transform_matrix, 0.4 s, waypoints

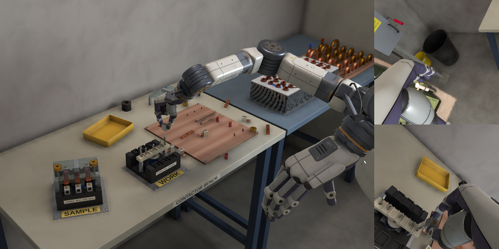R 675 -357 150, 2 -4 -100, 65 -75 4, 5, tips 15 32 124, 16 60 125, 6 45 63, -10 43 56, -22 42 51. L 527 337 390, 0 0 -100, -100 0 0, 96, tips 15 12 123, 21 -106 124, 4 -106 125, -13 -107 122, -28 -104 102. Base. Camera 836 896 904, -16 -84 -51, -99 17 3
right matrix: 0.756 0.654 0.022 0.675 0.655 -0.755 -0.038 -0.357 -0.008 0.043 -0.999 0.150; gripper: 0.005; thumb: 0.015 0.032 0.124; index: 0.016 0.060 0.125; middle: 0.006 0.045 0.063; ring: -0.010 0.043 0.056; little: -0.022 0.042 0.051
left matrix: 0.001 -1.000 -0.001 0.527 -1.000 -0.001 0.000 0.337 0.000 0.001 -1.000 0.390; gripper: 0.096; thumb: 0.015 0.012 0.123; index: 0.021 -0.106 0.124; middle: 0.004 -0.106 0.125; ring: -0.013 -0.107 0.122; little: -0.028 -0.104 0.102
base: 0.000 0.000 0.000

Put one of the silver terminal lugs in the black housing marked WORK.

right matrix: 0.812 0.583 0.021 0.690 0.584 -0.811 -0.040 -0.292 -0.007 0.044 -0.999 0.115; gripper: 0.000; thumb: 0.016 0.045 0.120; index: 0.018 0.049 0.121; middle: 0.006 0.046 0.063; little: -0.021 0.041 0.052
left matrix: 0.000 -1.000 -0.001 0.527 -1.000 0.000 -0.001 0.337 0.001 0.001 -1.000 0.390
